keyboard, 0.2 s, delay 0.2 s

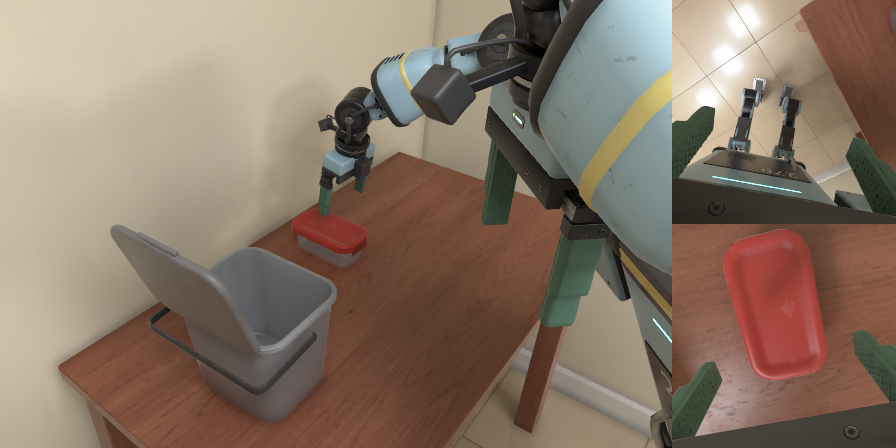R 17 634 1057, -12 99 12, 62 -1 78, 110. L 139 254 345, 0 100 0, -11 0 99, 110. Camera 1538, 0 55 83, 100 -1 0

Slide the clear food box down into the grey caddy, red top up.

R> a4 f25 w2
